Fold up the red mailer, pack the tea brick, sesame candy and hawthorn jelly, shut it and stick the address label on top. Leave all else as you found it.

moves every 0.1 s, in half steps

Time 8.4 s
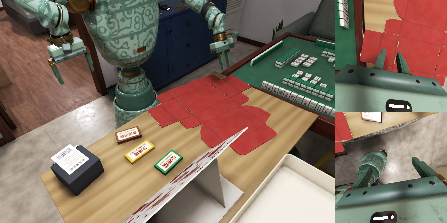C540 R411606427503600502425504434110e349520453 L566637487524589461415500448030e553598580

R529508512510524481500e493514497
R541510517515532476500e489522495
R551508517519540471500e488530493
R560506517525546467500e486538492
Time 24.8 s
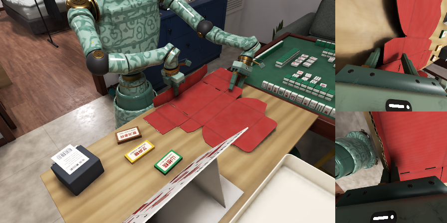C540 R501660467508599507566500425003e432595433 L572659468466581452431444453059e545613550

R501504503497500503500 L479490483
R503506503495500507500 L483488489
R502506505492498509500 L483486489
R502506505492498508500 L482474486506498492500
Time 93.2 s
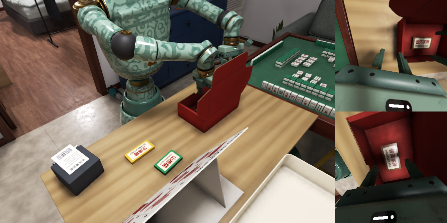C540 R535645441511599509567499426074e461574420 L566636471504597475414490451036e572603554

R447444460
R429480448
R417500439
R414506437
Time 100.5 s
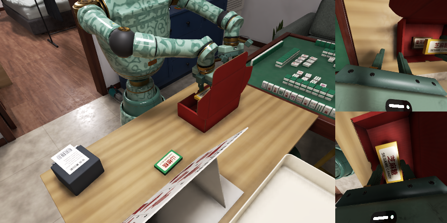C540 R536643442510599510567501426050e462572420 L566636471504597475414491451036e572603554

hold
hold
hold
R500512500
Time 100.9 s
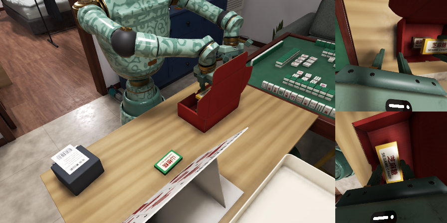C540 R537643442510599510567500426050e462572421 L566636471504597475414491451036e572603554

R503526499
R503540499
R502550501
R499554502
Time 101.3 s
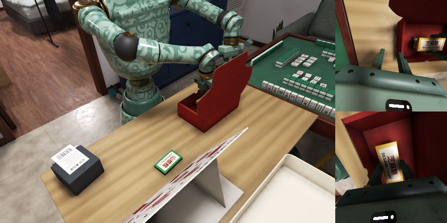C540 R537652442510599510567500426050e463578422 L566636471504597475414491451036e572603554

R498552499
R498536499e504516506
R499520502
R499506502
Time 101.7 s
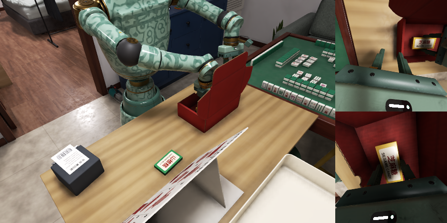C540 R537661442510599510567500426050e464582424 L566636471504597475414491451036e572603554

hold
hold
R500498500500500500516
hold
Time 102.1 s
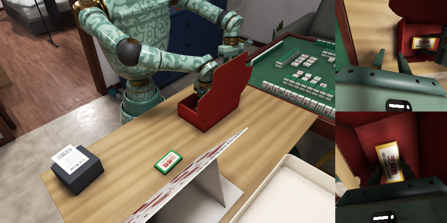C540 R537661442510599510567500426064e464582424 L566636471504597475414491451036e572603554

hold
hold
R499488502
R499466502
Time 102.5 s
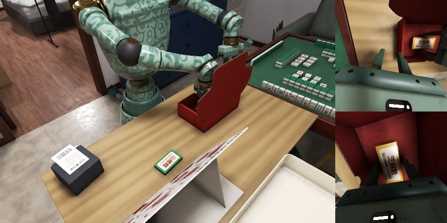C540 R537660442510599510567500426066e464582424 L566636471504597475414491451036e572603554

R498436499
R494412498
R478414486
R448444463499498502500
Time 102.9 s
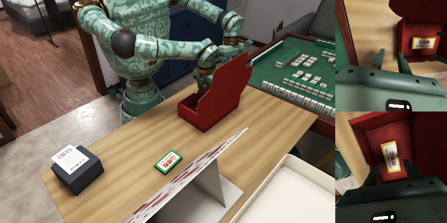C540 R535643441511599509567500426066e461572419 L566636471504597475414490451036e572603554

R426474445498498504500
R415494438498498504500e422484458
R414504437497498503500e416490462
R412506437497498503500e416496467
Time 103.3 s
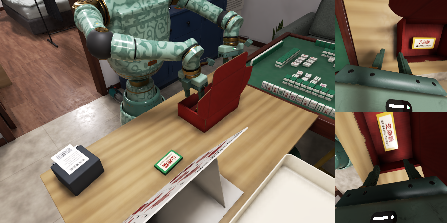C540 R518640427509599507568499427066e444568410 L566636471504597475414490451036e572603554

R419508429498496504503
R433510417498496504500
R448512408496496505505
R461512403495496507500
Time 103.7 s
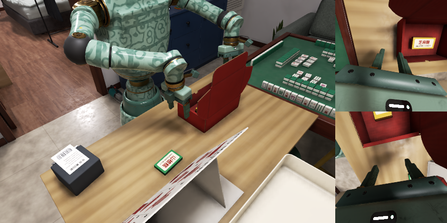C540 R503643410506600506571500429073e429570406 L566636471504597475414491451036e572603554

R469512400496496505505
R472514397494496504500
R472514397494496504504
R472512397494496504500
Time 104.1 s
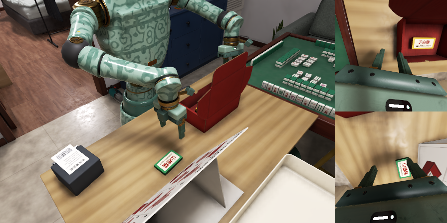C540 R496646387503600503573500432082e428573406 L566636471504597475414491451036e572603554

R475510411494496504503e520508504
R481508431494496504500
R489504459
R496502483
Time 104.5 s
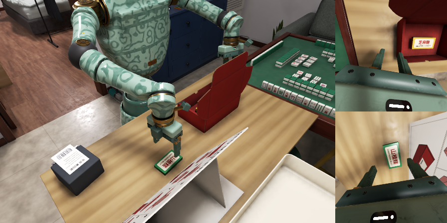C540 R492648371500600501575501434085e431575407 L566636471504597475414491451036e572603554

hold
hold
hold
hold
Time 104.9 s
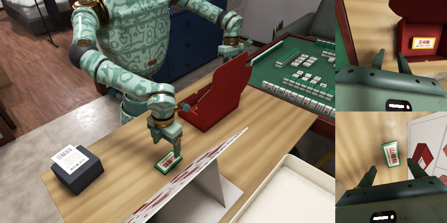C540 R492648371500600500575500434085e432575407 L566636471504597475414491451036e572603554

R500512500500500500497
R502526501
R504542500
R504554500500500500497
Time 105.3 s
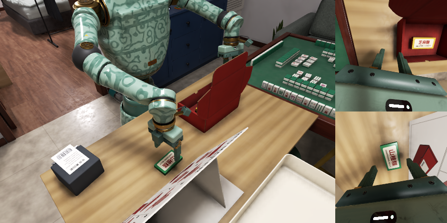C540 R493654371500600500575500434082e434578408 L566636471504597475414491451036e572603554

R502558501
R500556500498500499497
R500536500
R498518499500500500497
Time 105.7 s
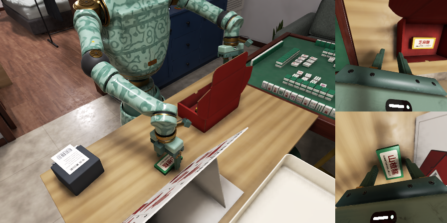C540 R493665371500600500575500434076e437585410 L566636471504597475414491451036e572603554

R499506502
R499500502498502499497
hold
R500498500500500500497
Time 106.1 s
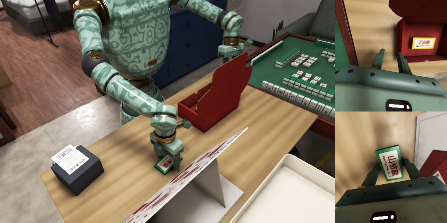C540 R493666371500600500574500433070e437586410 L566636471504597475414491451036e572603554

hold
R499498502500500500497
hold
R500498500500500500497
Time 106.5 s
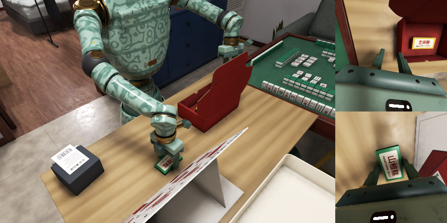C540 R493666371500600500574500433064e437586410 L566636471504597475414491451036e572603554

R500500500
R499500502500500500497
hold
R500498500500500500497
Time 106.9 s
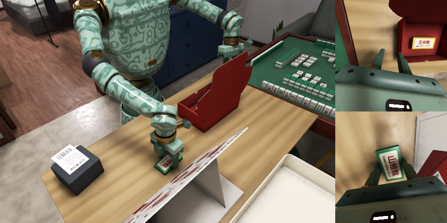C540 R493666371500600500574500433058e437586410 L566636471504597475414491451036e572603554

hold
R499498502500500500497
hold
R500498500500500500497
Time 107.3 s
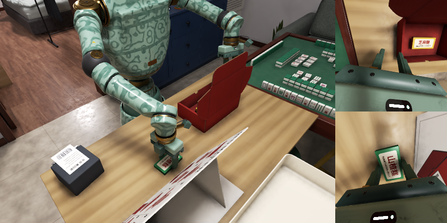C540 R493666371500600500574500433055e437586410 L566636471504597475414491451036e572603554

hold
hold
hold
R500478506
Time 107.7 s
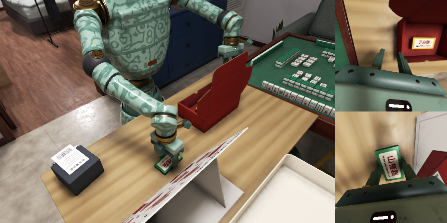C540 R493666371500600500574500433055e438586411 L566636471504597475414491451036e572603554

R502456516
R506434531500502500500e470452483
R512422544e472444484
R515432563500502500500
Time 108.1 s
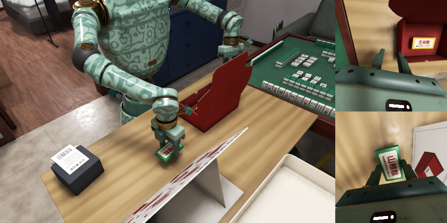C540 R495653377500600500574500432055e432577407 L566636471504597475414491451036e572603554

R519450579502504501500
R521466589502504501500
R525476595502504501500
R526480598502504501500
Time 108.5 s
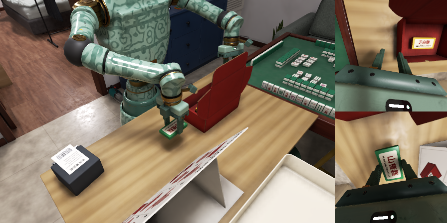C540 R499645396500600500572500430055e430570406 L566636471504597475414491451036e572603554

R526480598502504501500
R532484594e534478508
R542488590500504500500
R556492582
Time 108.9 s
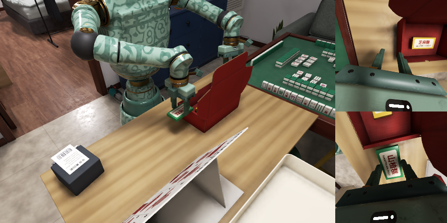C540 R507641416500600499570500428055e438566408 L566636471504597475414491451036e572603554

R564500575503502499500
R572504565503502499500
R576506561500502500500
R578506561500502500500
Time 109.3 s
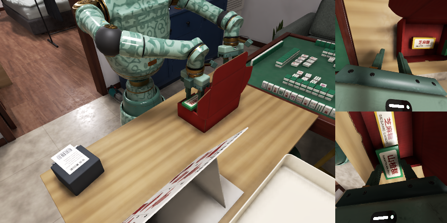C540 R523642431499600500568500427055e455567415 L566636471504597475414491451036e572603554

R575504558
R563504546501502498500
R544502534
R522500516
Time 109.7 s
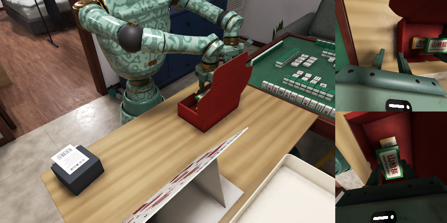C540 R536643441499600501567501426055e468570425 L566636471504597475414491451036e572603554

hold
R500498500
hold
R499502502
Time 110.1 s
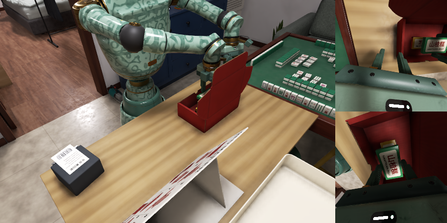C540 R537643442500600500567500426055e469570426 L566636471504597475414491451036e572603554

R500514500
R500532500
R502552501e509526510
R502560501
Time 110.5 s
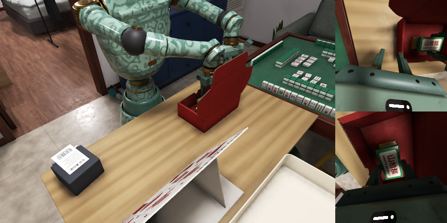C540 R538651442500600501567501426055e470574427 L566636471504597475414491451036e572603554

R500544500
R497522501
R497510501
hold
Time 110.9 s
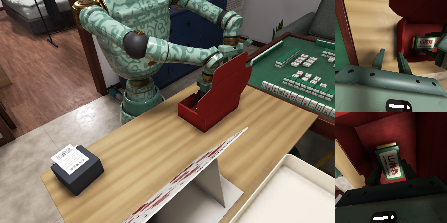C540 R538657442501600500567500426055e470578428 L566636471504597475414491451036e572603554

hold
hold
R497506501500500500516
hold
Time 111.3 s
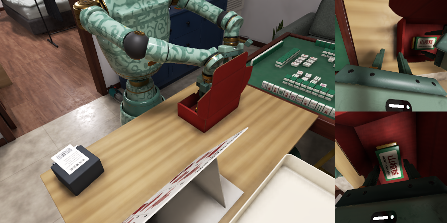C540 R537658442500600500567500426071e470578428 L566636471504597475414491451036e572603554

hold
hold
R500494500 L499498502500502500500
R500476500 L501496503500508500500
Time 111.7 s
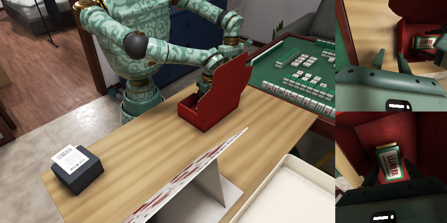C540 R538657442500600501567500426071e470578428 L566636471503597475413491452036e572603554

R498452499 L505492504497514501500
R493424497501500498500 L508484506494524504500
R481412490504500495500 L509480508493532506500
R457436469509498489500 L509480508493534506500
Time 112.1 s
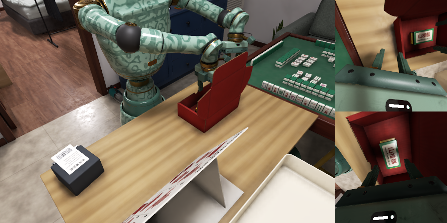C540 R535641440504600503568499426071e466570423 L568632473495596471405486471036e573602557

R432466450515498485500 L508480508493534506500
R423484441519500482500 L508480508495532507500
R419490440519500480500e372512444 L509480508493532506500
R419492440520500478500 L511480509491534505500
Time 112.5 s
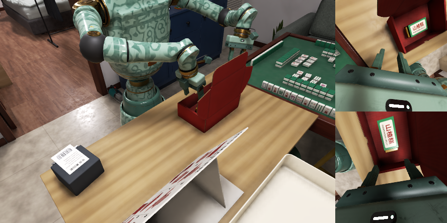C540 R518637427519597516568499426071e441570409 L571628474483594469402481497036e574601559

R424486439520500478491 L512480507491534505500
R439472433520500478500 L512480503491532505500
R461454427522502479485 L513480499490532504494
R485438428524502480500 L514480497487532501500e497504488
